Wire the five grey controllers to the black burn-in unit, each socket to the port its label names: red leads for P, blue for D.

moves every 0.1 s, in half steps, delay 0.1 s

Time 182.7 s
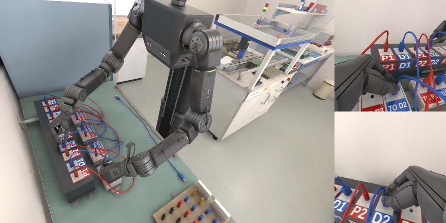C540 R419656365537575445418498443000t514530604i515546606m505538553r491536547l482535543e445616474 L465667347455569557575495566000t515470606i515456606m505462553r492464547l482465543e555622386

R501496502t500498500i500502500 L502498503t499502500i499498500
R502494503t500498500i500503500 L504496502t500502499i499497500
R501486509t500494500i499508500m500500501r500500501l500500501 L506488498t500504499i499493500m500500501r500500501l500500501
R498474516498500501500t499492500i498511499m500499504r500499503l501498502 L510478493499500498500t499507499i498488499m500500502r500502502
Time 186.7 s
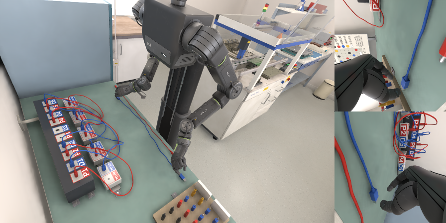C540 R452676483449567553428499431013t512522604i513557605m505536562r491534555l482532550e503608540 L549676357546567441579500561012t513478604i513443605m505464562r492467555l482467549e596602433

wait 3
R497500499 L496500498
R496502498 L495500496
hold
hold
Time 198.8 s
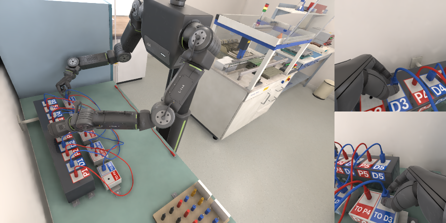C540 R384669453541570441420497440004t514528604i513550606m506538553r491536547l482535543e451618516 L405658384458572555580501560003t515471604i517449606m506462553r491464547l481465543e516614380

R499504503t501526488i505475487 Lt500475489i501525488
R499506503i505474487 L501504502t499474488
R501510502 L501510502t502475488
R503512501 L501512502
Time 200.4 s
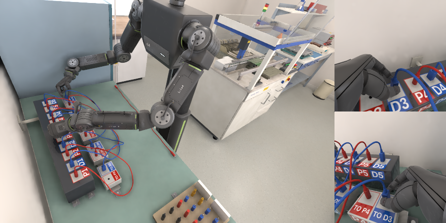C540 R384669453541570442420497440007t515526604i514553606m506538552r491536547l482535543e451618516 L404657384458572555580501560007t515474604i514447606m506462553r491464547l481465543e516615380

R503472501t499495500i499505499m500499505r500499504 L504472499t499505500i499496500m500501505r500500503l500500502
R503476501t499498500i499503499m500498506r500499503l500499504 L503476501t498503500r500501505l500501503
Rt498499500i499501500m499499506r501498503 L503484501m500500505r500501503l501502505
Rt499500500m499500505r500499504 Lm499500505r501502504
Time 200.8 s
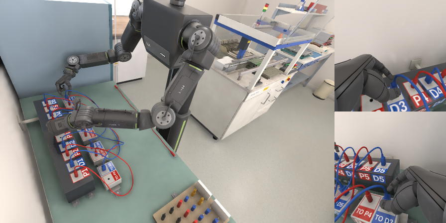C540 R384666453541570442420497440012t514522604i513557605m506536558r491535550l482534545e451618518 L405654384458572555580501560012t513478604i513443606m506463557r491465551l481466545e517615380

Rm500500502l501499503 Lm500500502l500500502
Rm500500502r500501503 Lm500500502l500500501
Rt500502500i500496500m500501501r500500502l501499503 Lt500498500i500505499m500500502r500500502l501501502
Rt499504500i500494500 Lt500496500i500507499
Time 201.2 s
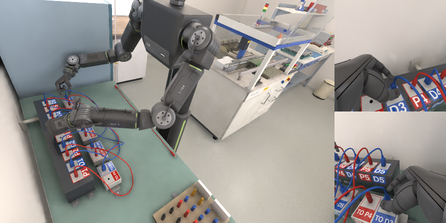C540 R384665453541570442420497440012t513522604i513556606m505536562r492534555l482533549e451618518 L405653384458572555580501560011t513478604i513444606m506463561r492467554l482467549e517615380

Ri500494500l500500501 Lt500496500i500506500
Rt500504500i501493500 Lt500496500i500504500
Rt500504500i501494500 Lt500497500i501505500
Rt500504500i501493499 Lt500496500i501505500
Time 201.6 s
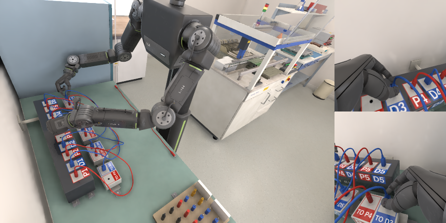C540 R384665453541570442420497440004t512526604i513549606m505537562r492534555l482532550e451618518 L405653384458572555580501560004t513473604i513450605m505464562r492466555l483468550e517615380

Rt500504500i501493499 Lt500496500i501505500
Rt501500500i500498499 Lt500496500i500503500
Rt501505498i501494498r500500499l500500499 Lt500498499i500504498
Rt501510497i501491496m500500497r500500497l501500498 Lt500494498i501508497m500500498r500500498l500500498
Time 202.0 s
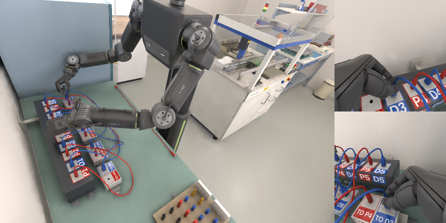C540 R384665453541570442420497440001t513528604i514546606m505537562r492534555l482533550e451618518 L405653384458572555580501560000t513471605i514453606m505463562r492466555l483468550e517615380

Lt501492497i502510496m500500497
R503500501l501500498 L504502499t501491497r500500497
R503506501t500507498i501492498m500500497r500500498l501500498 L504508499m500500497l501500498
R503510501t500504499i501495499r500500498l500500498 L504510499r500500498
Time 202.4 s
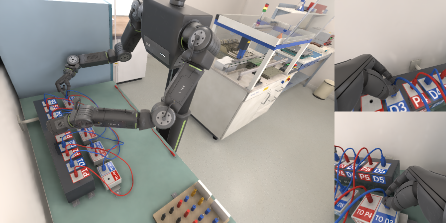C540 R384665453541570442420497440000t513529604i514545605m505537559r492534553l483533548e451618518 L405653384458572555580501560000t513470604i514454605m505463559r492467553l482468548e517615380

R503512498m500500497 L503514501m500500497r500500498l501500498
R503514498m500500499r500501499l500501499 L503516501
R503516498t500505499i501494498r500501499 L500518500m500500497r499500498l500500498
R502520499t500507498i501493497 L501520502
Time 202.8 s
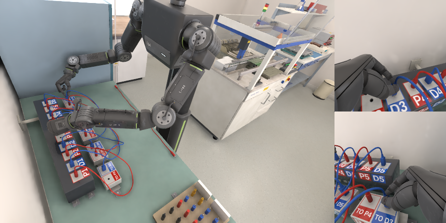C540 R384666453540570441420496440000t514528604i514545606m505537556r492534551l482533546e451618517 L405654384457572555580502560000t514471604i515455605m505463556r492467551l483468546e516614380

R503522501502500499500i501492497m500500499r500501499l500501499 L501524502m500500498r500500498l500500498
R504526499t499509497m500500498r500501498 L501526502
R504528499i500491497l500501498 L501526502
Rm500501498r500501498 L502524503m500499499r500499499l500499499
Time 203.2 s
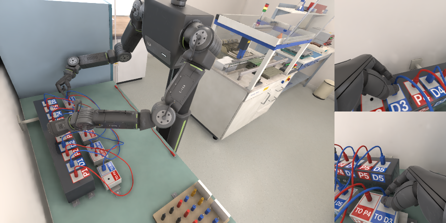C540 R383667453540570441420496441000t514529604i514545606m505537555r492535549l482534544e450618516 L405656384457571555580502560000t515470604i515455605m505463554r492467549l483468544e516614380

hold
hold
hold
R503510498t499506498i501493497 L504510502r499499500l500499500
R502500499t500502499i501498499 L503500501t498496499i499505498m500500502r499500501l500500501
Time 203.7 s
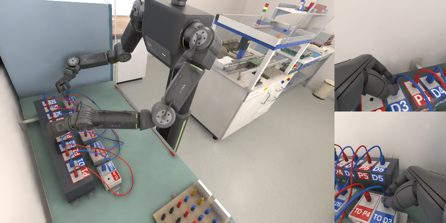C540 R383667453540570441419496441000t514529604i514545606m505538553r492536548l482535543e450618516 L405656384457571555580503560000t515470604i515454605m505462553r492466548l482467543e516614380

R501498497t500499500i500501500 L503498501t498502500i499497500m500501506r500500503l500500504
R500496500t500499500i500502500 L503498501t498506501i498492500r500501507
Rt500499500i499502500 L504498499t498506500i498490500l500501502
R503494501t499498500i499503500 L504494499t498506500i498491500m500500502l501501503
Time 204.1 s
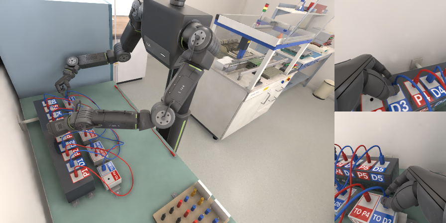C540 R383667453541570442420497440003t514527604i514546605m505538553r492536548l482535543e450618516 L405656384458572555580501560004t514473604i514449605m505463559r492467553l482466547e516615380

R502488503504500502500t499495500i498508500m500500501r500499501l500500501 L508488497499500498500i499496500m500500502
R500480507509500506500t499493500i499509500m500500502r500498503l500499503 L508482494496498498500t500501500i500500501l500500501
R498472511514502510500t499496500m500498504r500499506 L513474491492498496500i500501500m500500502l500500501
R496464515520502515500t499500500i500503500m500499503l501498503 L518466491488500496500
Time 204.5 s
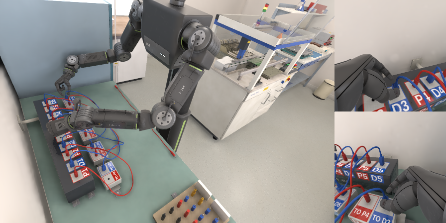C540 R383666454540572444420498440012t513522604i513554605m505538555r492534550l482534545e451618518 L405654383458573554580501560011t513477604i512444606m505463561r492467555l482467549e517615379

R496458522527504518500t499502500m500499506r500500503l501499503 L527456487482500498500e525500480
R496452529535506520500r500500502 L538448484476502504500e539502479
R498452540539508519500m500500504 L554444483470500513500e563510482
R502454547544510519500l500500501 L571444484466500521500
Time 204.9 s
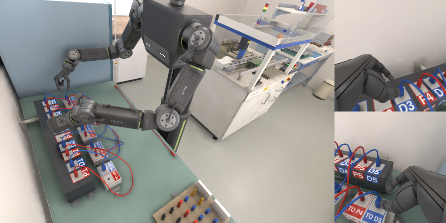C540 R381660458531583454419499442011t512523604i513556605m505536561r492534554l483533548e452616524 L409648381459578547580506560010t513477604i513444605m505463562r492467555l482468550e521615377

R507462553547512516500r500500501l500500501 L586450485462498526500
R514470556548512518500l500500501 L600460488461496524500
R522482558548510518500 L608472492460494515500
R531490556548506521500 L616484497461490502500
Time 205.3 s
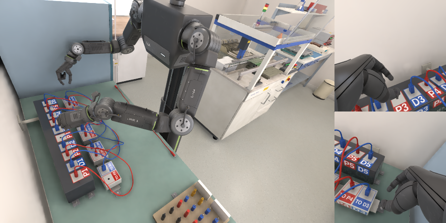C540 R382654468519596478415506448011t512523604i513556605m505536562r492534556l482533550e453611534 L424640378448581527577530557010t513477604i513444605m505463562r492467555l482468550e540619378

R540500555549504523500 L624498501459486493500
R548508554549502523500 L632510503461484488500
R557516553547500524500 L640522507463482484500
R565520553544498523500 L644532509462482480500
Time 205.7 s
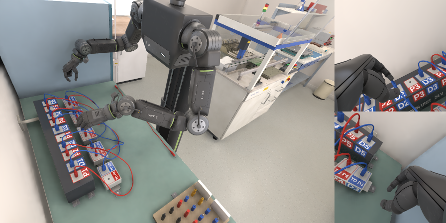C540 R387655476509600500413508451011t512523604i513556605m505536562r492534556l482533550e457609538 L441640378450586508574538555010t513477604i513444605m505463562r492467555l482468550e553621383

R571524551542498523500 L644542514466482477500
R574528549539498522500 L644548517466484475500e612478567
R578530544538498520500 L642552518468484473500e608470567
R579530543536498522500 L640556519468484473500e602464569
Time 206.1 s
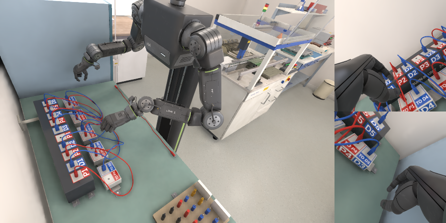C540 R397659485496597522412508452011t512523604i513556605m505536562r492534556l482533550e467609543 L463646379460591488574540555010t513477604i513444605m505463562r492467555l482468550e571620394

R581530542533496521500 L640558519469484472500
R583530541531496520500 L640560522470486470500
R586532541529496519500 L640560522472486468500
R588532542528496520500 L639562524472486466500
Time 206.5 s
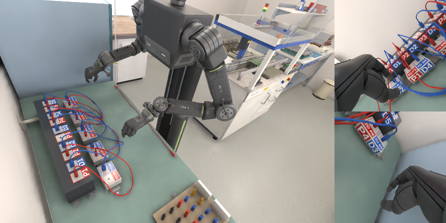C540 R409664492485591539413506452011t512523604i513556605m505536562r492534556l482533550e480608545 L485655381476592470575538555010t513477604i513444605m505463562r492467555l482468550e586614404

R591532542528496520500 L639562524472486466500e563448561
R590530541526494521500 L637560524473488463500
R588526542523494520500 L631556523474488462500
R583524541521492520500e579466502 L623552521476488461500
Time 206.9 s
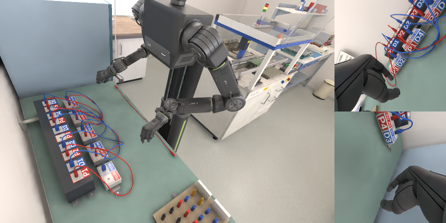C540 R423668499474582551413503451011t512523604i513556605m505536562r492534556l482533550e495606545 L507664384495589455577532555010t513477604i513444605m505463562r492467555l482468550e597606414

R574522539518490519500 L612544519477488458500
R568520536515488519500 L599538518477488458500
R561518534512486518500 L584532518478488457500
R553516529508486516500 L572528514480488456500
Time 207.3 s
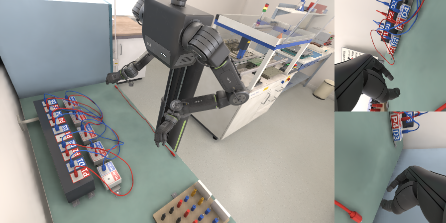C540 R434671506463574556416499446011t512523604i513556605m505536562r492534556l482533550e507600546 L525670387516582445580522556010t513477604i513444605m505463562r492467555l482468550e601601421

R546516525507488514500 L560524510483488461500
R537516523506490513500 L551522507487490466500
R528518517504492509500 L539522505489492473500
R522520514502494506500 L528522503492494481500
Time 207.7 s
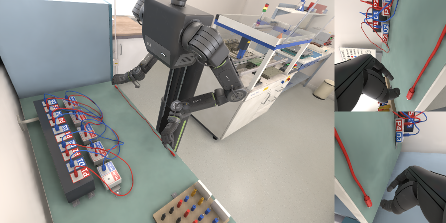C540 R441673510454568556420494441011t512523604i513556605m505536562r492534556l482533550e512596547 L535674389535571439580511560010t513477604i513444605m505463562r492467555l482468550e600601427

R513516508502496503500 L517516500
R507510503 L507510500498498494500
L502504499
R499502498500500500500
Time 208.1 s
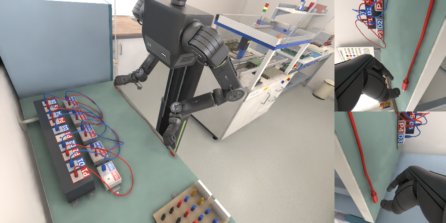C540 R444676512451567556421493439011t512523604i513556605m505536562r492534556l482533550e513595547 L538676389541567438579508561010t513477604i513444605m505463562r492467555l482468550e599601428

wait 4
R497500499 L497500499
R494502499 L494502499
hold
L496502498
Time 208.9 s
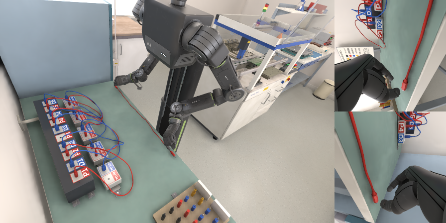C540 R443676512451567556421493439011t512523604i513556605m505536562r492534556l482533550e513595547 L538676389541567438579508561010t513477604i513444605m505463562r492467555l482468550e598602429

hold
hold
R499510498 L499510498
R501522497 L499520498
R501530497 L499528498
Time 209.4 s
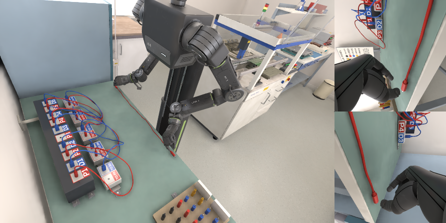C540 R443677512451567556421493439011t512523604i513556605m505536562r492534556l482533550e513596546 L538677389541567438579508561010t513477604i513444605m505463562r492467555l482468550e598602429

R499532498 L499530498
R499528498 L499528498
R499522498 L499524498
R499516498 L499516498
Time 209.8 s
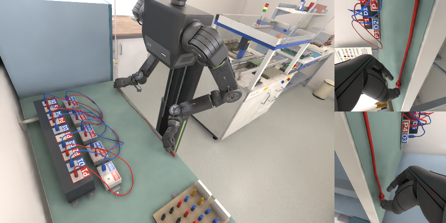C540 R443681512451567556421493439011t512523604i513556605m505536562r492534556l482533550e512598545 L538681389541567438579508561010t513477604i513444605m505463562r492467555l482468550e596604428

R499510498 L499510498
L499506498
hold
Rt502500501
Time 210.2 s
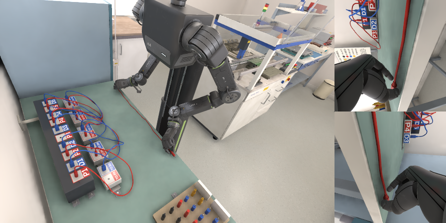C540 R443683512451567556421493439010t511523604i513556605m505536562r492534556l482533550e511599544 L538683389541567438579508561010t511477604i513444605m505463562r492467555l482468550e595605428

Lt503500501
Rt502504500i500495500 Lt502496500i500504500
Rt502505500
Rt502506500i500494500 Lt502495500i500504500
Rt502505500i501494500 Li501504500
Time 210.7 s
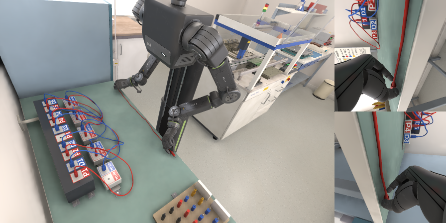C540 R443683512451567556421493439007t511525604i513552606m505537562r492534556l482533550e511599544 L538683389541567438579507561007t510475604i513447605m505463562r492467555l482468550e595605428

Rt502505500i501494500 Lt503496500i501504500
Rt502506500i501494500 Lt503495500i501505500
Rt502503499i501496499 Li500506500
Rt502507497i501492496m500500499r500500499l500500499 Lt502499500
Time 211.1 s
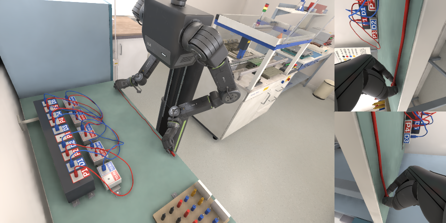C540 R443683512451567556421493439000t511529605i513548606m505537562r492534556l482533550e511599544 L538683389541567438579508561002t511471604i513450606m505463562r492467555l482468550e595605428

Rt503512495i502488494m500500497r500500497l500500498 Lt502496499i501506498
Ri502488494 Lt503491497i502509496m500500498r500499498l500499499
Rt502513496m500500497l501500498 Lt503488496i502512495m500500497r500500497l501500498
Rm500500497r500500498l501500498 Ll501500498
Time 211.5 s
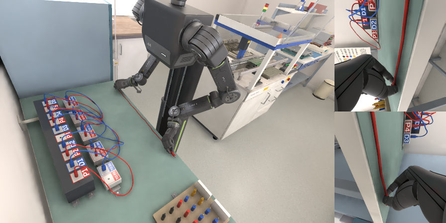C540 R443683512451567556421493439000t511531604i514547605m505537559r492534553l482533548e511599544 L538683389541567438579508561000t511469604i513452606m505463561r492466554l482467549e595605428

Rr500500498 Lt502489496i502512495m500500497r500500498l501500498
Lr500500498l500500498
Ri502487495m500500497r500500498l500500498 Lt502490497m500500497r500500498l500500498
hold
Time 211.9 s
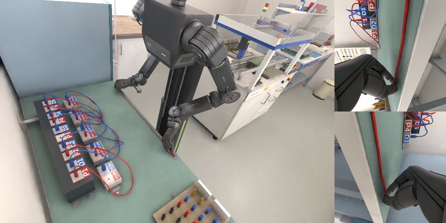C540 R443683512451567556421493439000t511531604i513547605m505537557r492534551l483533546e511599544 L538683389541567438579508561000t511468604i513452605m506463558r492467552l482467546e595605428

Lm500500497r500500498l500499498
Rm500501498r499500498l500501499
hold
R498494494 L499496498m500499498r500499498l500499499
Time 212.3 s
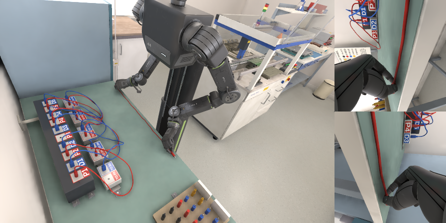C540 R443683512451567556421493439000t511531604i513547605m505538554r492534549l482533544e511599544 L538683389541567438579508561000t511468604i513452605m506463555r492467549l482466544e595605428

R497484488497500499500 L497486495503498498500
R492472474493500497500t502510497i502489496r500501499l500501499 L492474491508496497500
R488462453487502495500t501506498i501493498 L487466485514494496500t501493498i501508498r500499499l500499499
R483454432479502490500t501505498i501494498m500500501r500501500l500501500 L480466477520492494500t501496499i501505499m500500501
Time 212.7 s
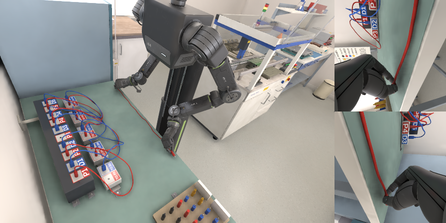C540 R442680509452569554421492439000t511531604i513547606m505538553r491535548l482535543e512599544 L537680388543568441578505562000t511469604i513453605m506462553r492466548l482465543e596604429

R477448409472502487500m500499502r500501501l500500501e495508496 L473466467524488493500t501495498m500501502r500499501l500500501e497506492
R474442392466500485500 L466468460528488495500
R471438382464498483500r500500501l501499502 L463468455532488500500
R470436376465496480500 L460470455533490507500t501495499m500500501r500500501l501501501
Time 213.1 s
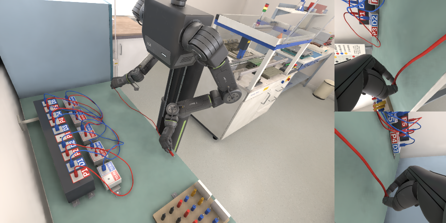C540 R439672493458580542419489442000t511530604i514546605m506537555r492535549l482534544e511601543 L533675383548575454574493567000t511469604i514453606m506463555r492465549l482465544e595605427

R470434373464494478500t502508498i501493498m500500501 L460470452532490512500
R470434373466492477500t502507499i501494499e443544480 L459470450532492515500
R471432375466490477500i501493498e433548475 L458470449531492518500
R471434375466490477500t501508498i501491497m500500499l500501499 L457470450531492520500
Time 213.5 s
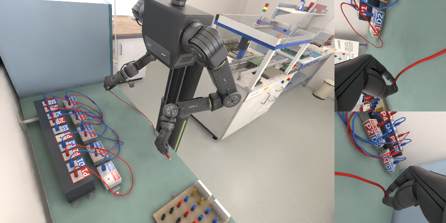C540 R436663476466590528420487442000t511530604i514547606m506537556r492535549l482534545e506605541 L528672377545583468571487569000t511470604i514453606m506463555r492465549l482466545e594607423

R471434375464488476500t502510497i502490496r500501499 L454470449530492523500
R471434375466488475500t502512496i502490496m500501498r500501498l500501498 L453470447530492523500
R470434373466486475500t502513495i502489495 L452470446531492525500
R468436374465486473500m500501498 L447468446532494527500
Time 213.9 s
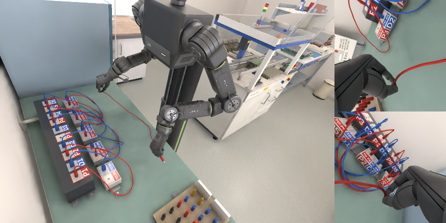C540 R431652453479597507422487439000t511531604i514546606m506538554r492536548l482535543e492616531 L520667369535593487570484570000t511470604i514453606m506463555r492465549l482466545e592610412

R467438373467486472500i502488495r500500499 L444468446533494528500
R467440373467486472500 L442468445534494530500
R466444371467484472500 L439468442534494530500
R463450370466484470500 L437468441534494533500
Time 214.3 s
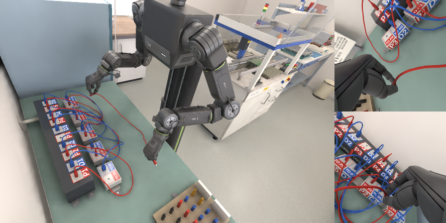C540 R427644435492599491424488436000t511531604i514546605m506538553r492536547l482535543e482622521 L511663362522597503570482569000t511470604i514453606m506463555r492465549l482466545e589612405

R462454369467484469500e409516400 L432468442535494534500
R461462370468484466500e395502412 L428468443536494536500
R459470371468484466500e397492415 L424470445536494536500
R459482374469484465500e397482422 L420472445535496537500t502494498m500500501
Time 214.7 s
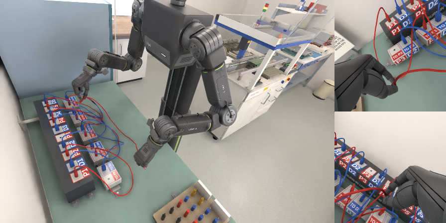C540 R422637413510596474428489431000t511531604i515546605m506538553r492536547l482535543e468625505 L500659353505597522571481568000t511470604i514453606m506463555r492465549l482466545e583614395

R457494379473486463500e404476425 L419476448536498539500t502493498i501507498
R459506385477486462500e416472422 L422484451534498540500t502492497i501508497m500500499r499500499
R460518394483486461500e417464423 L425490456532500541500t501491497i501509496m500500498l500499499
R462530405488488460500t504512496e424458426 L428498461530500540500t501490497i501510496r500499498
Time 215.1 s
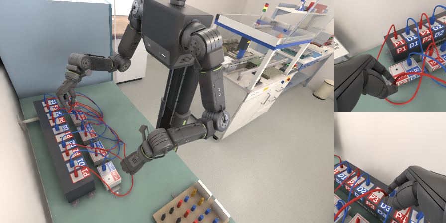C540 R416636391534587463434494425000t510531604i515546605m506538553r492536547l482535543e450621490 L486655344483589542574484565000t511469604i514453605m506463555r491465549l482466545e571617385

R465542415492488460500e426452429 L434506467527502540500t502488496i502511496m500499498l500499499
R468552430494492463500e432450438 L442518474523502535500l500500499
R470562445498494468500e442454443 L451530480520502530500
R477564462499498477500e464464450 L462538487514502522500
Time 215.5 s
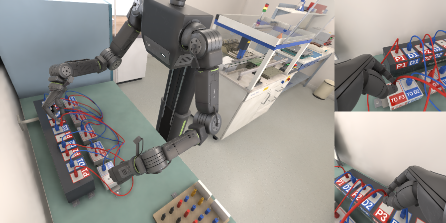C540 R412643379553576463439504421000t511531604i515546605m506538553r492536547l482535543e439614479 L475657339467577554578490562000t511469604i514453605m506462553r492464547l482465543e562618382

R483560478e483478461 L476540492
R491546489 L486534497503500508500
hold
R501512502500500500500 Lt503490497i501510496
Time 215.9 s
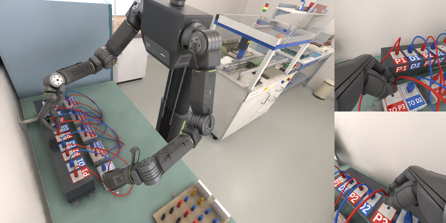C540 R410650375558573463440508421000t511531604i515546605m506538553r492536547l482535543e437611475 L472662338463573557579492561000t511469604i514453605m506462553r492464547l482465543e557619381

Rt504508498i501492497 Lt502494499i500506498
Rt504505499i500495498m500499501 Lt502495499i500505498m500501501r500500501l500500501
Rm500499502r500500501l500499501 Li501505498m500501502r500501501
Rt502506498r500499502l500499502 Li501506498r500501502
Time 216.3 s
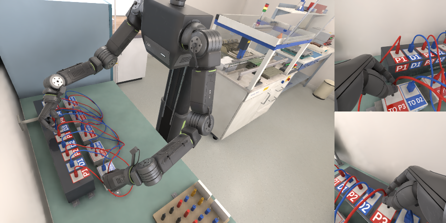C540 R410651375558573463440508421000t513530605i514547605m506538553r492536547l482535543e437611474 L472663338462573557579493561000t511470605i513453605m506462554r492464548l482465544e556620381

Rm500500502 Lm500500502l501501501
L502498503
R503498505 L503496505
L504496507
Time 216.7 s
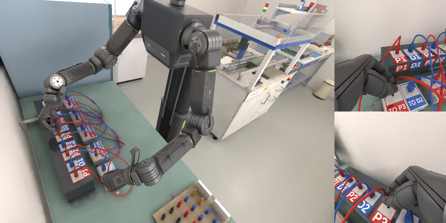C540 R410651375558573463440508421000t513530604i514547605m506537555r492535549l482534545e437611474 L472663338462573557579493561000t511470605i514453605m506463556r492465549l482466545e557620381

R503496505
hold
hold
hold
